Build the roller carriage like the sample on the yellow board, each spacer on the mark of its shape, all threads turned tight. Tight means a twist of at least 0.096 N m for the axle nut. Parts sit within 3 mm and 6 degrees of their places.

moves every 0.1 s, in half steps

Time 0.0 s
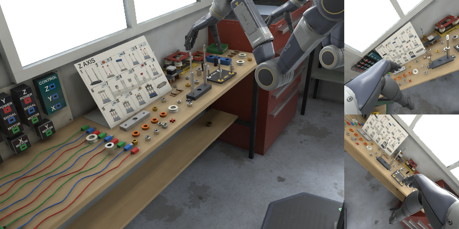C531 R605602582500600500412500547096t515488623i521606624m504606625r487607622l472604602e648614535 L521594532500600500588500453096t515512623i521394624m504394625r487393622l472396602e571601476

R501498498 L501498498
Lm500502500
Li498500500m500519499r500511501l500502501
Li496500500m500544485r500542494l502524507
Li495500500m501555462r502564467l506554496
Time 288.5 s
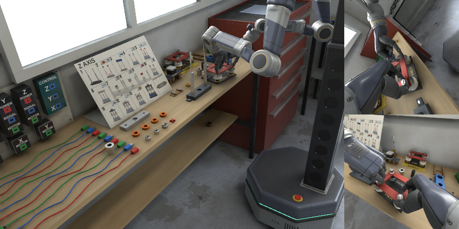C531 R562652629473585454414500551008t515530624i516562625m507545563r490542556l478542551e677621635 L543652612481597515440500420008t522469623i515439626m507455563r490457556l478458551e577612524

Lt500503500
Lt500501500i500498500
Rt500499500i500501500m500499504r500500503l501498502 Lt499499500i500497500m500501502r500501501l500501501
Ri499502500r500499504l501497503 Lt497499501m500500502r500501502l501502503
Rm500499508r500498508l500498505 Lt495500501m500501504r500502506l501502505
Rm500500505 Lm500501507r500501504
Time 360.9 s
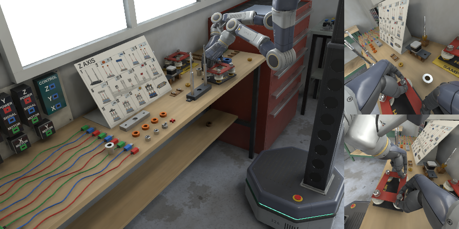C531 R548652642532585458420500440006t515530625i516560626m506543574r490540566l479539560e620606648 L530652623483595526584500555006t515469625i515438626m506457574r490460566l478461560e603622559

R501498498 Lt500493499i500501499l501500500
R501500498500502500500t501506498i501493498m500500499l500500499 L501500498500504500500t500497499i501504499
R503500499500512500500t501510497i502490497m500500497r500500497l500500498 L501500498500512500500t500493498i501508498m500500499r500500499l501500499
R504498500500530500500t501512496i502489496l501500497 L499500497499530502500t501490497i502513497m500500497r500500497l501500498
R507500499500560500500m500500497r500500497e569548452 L499500497499558502500t501487496i502514496l501500497
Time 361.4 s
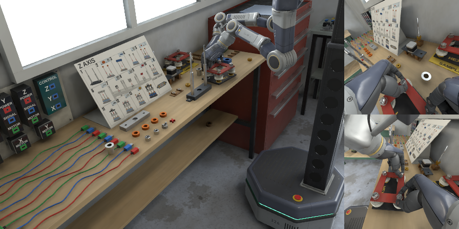C531 R548652642524585453411500455005t514531624i516558626m506544572r490540563l479539558e623609646 L530652623488595528592500539004t516467625i515440626m506456572r490460565l479461558e603622555

R509500500500582500500t501509498i501491497m500500497r500500497l501501497 L499500497500576500500m500500497r500500497
R513500502500590500500t502511497i501491497m500500497r500500497 L499502497501584498500t500487496m500500497r500500497l501500497
R512500499500590500500t503512497i502489497m500500497r500500497l500500498 L498502499500584500500m500500497r500500497
R511502496500584500500i502487496m500500497r500500497l500500498 L500502500500578500500m500500497r500500497l500500498
R509502496499574502500t505511497m500500497l500500498 L500500500500570500500m500500497r500500497l500500498
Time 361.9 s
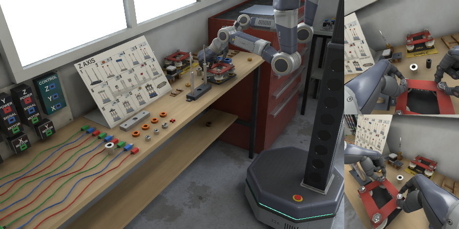C531 R549652642483585451406501534004t514533624i516559626m506544567r491540559l479539554e653621634 L530652623511595528594499465004t516467625i515440626m507456568r490460560l479461555e604621545

R506500496499546502500m500500497r500501497l500501498 L500500500502544501500
L502500501502516501500i502514495m500500497r500499497l500499498
Rm500500497l500501498 L503500499t500489497i502512496m500500497
Lt499493498i501508497
Rt502508498i501489496m500501499r499501499 Lt500495499i501506498m500499499r500499500l500499500
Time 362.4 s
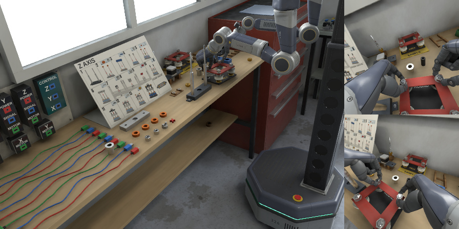C531 R549652642476585453411500547004t514532624i516559626m507544563r491541557l479541551e660622634 L530652623514595527588500453004t515467625i515440626m507456564r490459557l479460552e604621547

R502500496500494500500t501503499i501496499m500500501r500501500l500500501 L503500499500492500500t500498500i500502500m500500501
R500500496500486500500t500499500i500501500r500500501 L501500498500486500500t500501500i500500501r500500501l500501500
R499500497500482500500t500498500i500502500 L503500499500482500500t500502500i500499500r500501500l500501500
R498500499500478500500t500496500i500502500r500499500 L503500499500478500500t500503499i500498499
R497500501500458500500t500495500i500503499 L504502500500462500500t500504500i499496499
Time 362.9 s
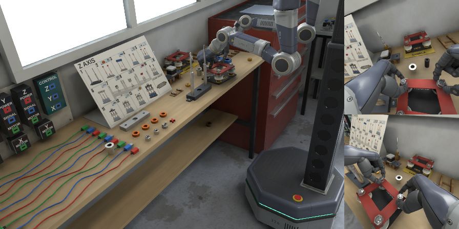C531 R549652642485585449405501530008t514530624i516563626m507544564r491541557l478541552e655621634 L530652623510595529595500469008t515469624i515437626m507456565r490460558l478461552e604621545

R496502500500434500500e411484509 L505502498500440500500t500505500i499496499m500501503r500500503l501500502
R493500501500418500500t499496500i499502499 L505500498500426500500m500502504r500500504l500499504
R492500498500408500500i500501500 L506500501500420500500t500504500i500500499m500502504r500501504l501500505
R494500499502410501500i500502500m500500501 L505500503500420500500t500503500i500501500m500501504r500502503l501501503
R496500496502418501500t500502500i500502501 L505498503500426500500t500499500r500500502l501501503e504500576
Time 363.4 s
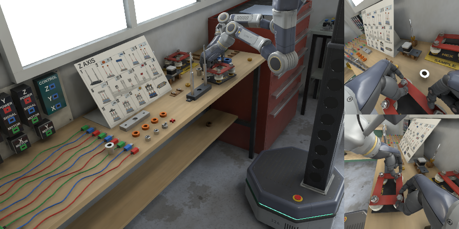C531 R548652642525585453412500453014t514526624i516565625m507544565r491540557l478541552e626611642 L530652623488595529592500538013t514474624i515434625m507458571r490461563l479461557e602622551

R497498496500430500500t500504500i499502500m500500501r500500501l500499501 L507498504500438500500r500500502l500500502
R501498498500460500500 L508500502498464499500m499499502
Rt500502500m500500502r500500502l500500502 Lt500499500i500501500r500500502l500500501
Rl501500502 Lt500499500
Rm500500502r500500502 Lt500499500m500499501r500499501
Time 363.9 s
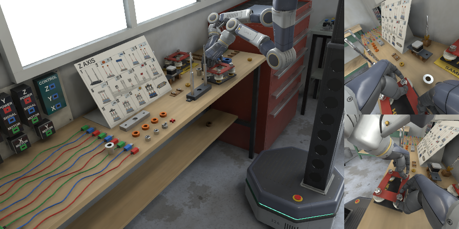C531 R548652642536585461427500432011t514529624i515567626m507544567r491540559l479540555e615602649 L531652623482595525581500558011t515472624i515435626m506458573r490461565l479461559e604621561

Rm500500502 Lt500499500m500499501
Ri500499500r500500501 Lm500499501
hold
R502498496
Lm500500501
hold
Rt501500500
Rt501499501i500498500m500500503r500500503l500499502 Lt500499500i500502500
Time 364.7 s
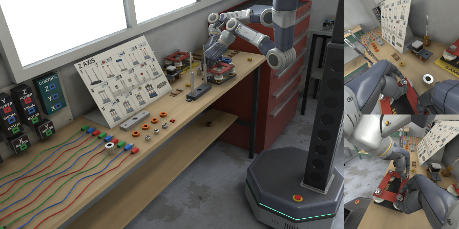C531 R548652642536585461426500432011t514529624i515567626m507544568r491540561l479540555e615602649 L531652623482595525582500558010t515471624i515435626m506457574r491460566l479461559e604621561

Ri501494500m499500506r499500506l500499505 Lt500495500i501506500
Rt501499500i501494500 L501500498
Ri501494500 Lt500495500i501506500
Ri500494500m500500501 L501500498t500498500i500501500
Ri500494500 Lt501487496i502514495m500500498r500500499l500500499
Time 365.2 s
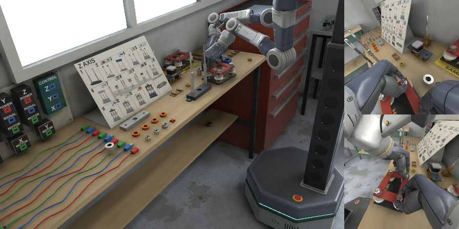C531 R548652641536585461426500432008t515528624i516559626m506544574r490540566l479539560e615602649 L531652623482595525582500558005t516468625i516439626m506457574r491460566l479461559e604621561

Ri501493499 Lt502475490i504526489m500500497r500500497l500500497
Rt500505499i501494497r500500499l500500499 Lt503467485i506533483m500500497l501500497
R503500499t501518495i503482492m500500497r500500497l500500498 Lt503471487i505529486m500500497r500500497
Rt503529489i506472485l501500497 Lt503469486i504531484m500500497r500500497l501499498
Rt504532487i507469483m500500497r500500497 Lt503477491i504524490m500500497l501499498
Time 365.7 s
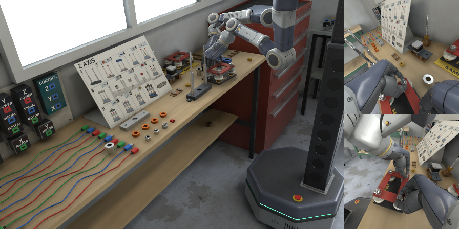C531 R548652641536585461426500432004t515530624i516556625m506544572r490540564l479539558e615602649 L530652623482595525582500558003t515466624i516441626m506456570r491460561l479460555e604621561

Ri507468483m500500497r500500497l501501497 Lt502485495i502516494m500500497r499500497l500500498
Rm500500497 Li503516494m500500497r499500497l500500498
Rm500500497r500500497l501500498 Lm500500497l500500498
Rm500500497r500501497l500500498 Lm500500497r500499498l500499498
R503498499500506500500 L503500499500506500500
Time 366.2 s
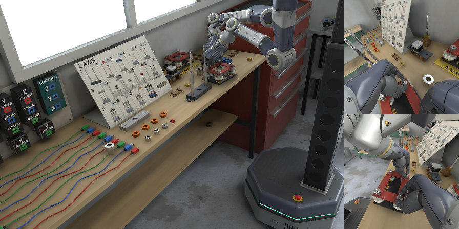C531 R548652641536585461426500433004t515530624i516556625m506544568r490541559l479540554e615602649 L531652623482595525582500557003t515467624i516440626m506456565r490460558l479460552e604621561

R504498500500514500500m500500497r500501497l500500498 L501500498500516500500m500499497r500499499l500499499
R506500501500536500500 L501500498500532500500t502482494i503518493r500499499l500499499
R508500502500564500500m500500497r500501498l500501498 L499500497502552501500
R510500503500580500500 L499500497502566501500t502479492i503521491r500499499l500499499
R511500501500584500500 L498500499500570500500t502476491i503524490r500498499
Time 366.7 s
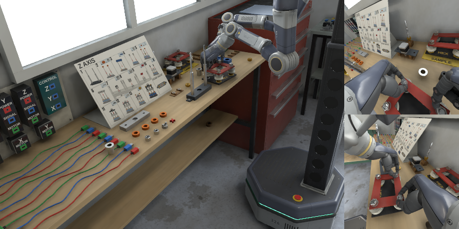C531 R548652642512585448402501479004t513531623i516556625m506544564r490542557l478541552e631614640 L530652623495595530599500517004t516467624i516441625m506455563r490458556l478458551e603622549

R512500499500570500500m500501498r500501499l500501499 L498498499500558500500t502473489i504527488
R510500498499548502500 L500498500502538501500t503470487i506529486
R507500499500536500500 L500498500502528501500t503467484i505532483
R505500498500532500500 L500498500501526503500t503470487i505528486
R505500498500532500500 L500498500499526502500t502474490i504525489
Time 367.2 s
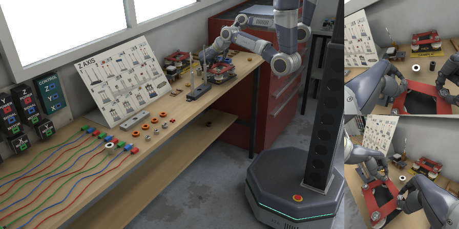C531 R549652642489585448402500522004t512531623i516556626m506545562r490543556l478541551e650620634 L530652623505595530598500482003t516466624i516441625m506455563r490457556l478458551e603621543

R505500498500532500500 L500498500500526500500t501483494i503517494m500499499
R504500497500530500500t509530487 L500498500501526498500t501481493i503519493
R504500497500530500500 L500498500500524500500t501484495i501516494
R504500497499532502500 L500498500502524501500
R504500497499532502500 L501500498502526501500m500500501
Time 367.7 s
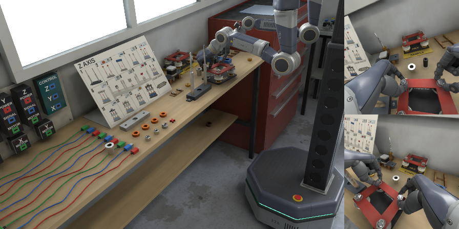C531 R549652642474585454413501550004t511532623i516556626m506545562r490543556l478541551e660622633 L530652623513595529591500459005t516467624i516440626m506454562r490457556l478458551e604621545

R504500497500524500500 L501498498500520500500
hold
Rt512529488i506469483 Lt501481493i504520492
Lt500484494i503516494
hold
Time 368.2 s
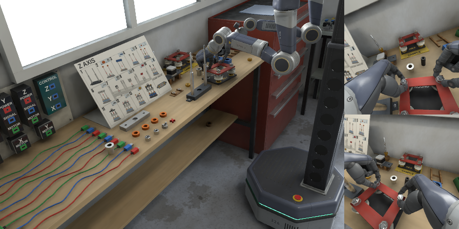C531 R549652641471585456417501556003t511532623i517557626m506545562r490543556l478541551e662622634 L530652623515595528588500453004t516466624i517440626m506454563r490457556l478458551e604621547

R501500498501502503500
Lt501485495i502517494
Rt513529488
hold
hold
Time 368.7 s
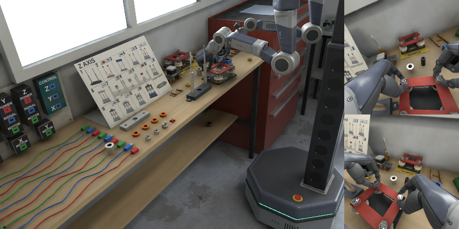C531 R549652641470585456417500556003t511532623i517557626m506545562r490543556l478541551e662622634 L530652623515595528588500453004t515466624i516440626m506454563r490457556l478458551e604621547

hold
Rt514529488i506469483 L504498497
hold
Lt502483494i503519493
Lt502480493i503522491
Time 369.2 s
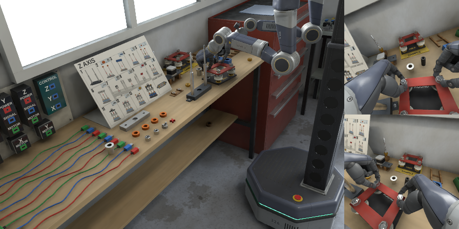C531 R549652641470585456417500556004t512532623i516557626m506545562r490543556l478541551e662622634 L530652623515595528588500453004t515466624i516440626m506454563r490457556l478458551e604621547

Lt503477491i504525489
Rt510522493i504477490 Lt502482494i503519493
Rt503506499i501493498 Lt501495499i501506499
Rt500499500i500501500 Lt500501500i500499500
Rt500498500i499502500 Lt500503500i500498500
Rt500497500i499503500 L503498499t500504500i500497500
Rt501496500i499505500m500500501 Lt500504500i499497500
